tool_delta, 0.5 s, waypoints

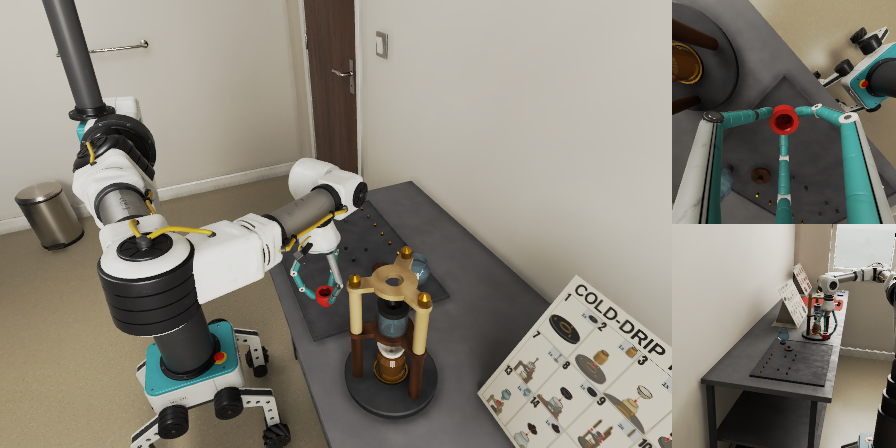R -58 644 651, 0 100 0, -57 0 82, 37, tips 0 -24 198, 21 12 199, -23 14 199. Base. Camera 1497, -3 57 82, 100 5 0

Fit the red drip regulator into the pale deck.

R495453328500500500485t500519494i474486490m526484490 B500500500
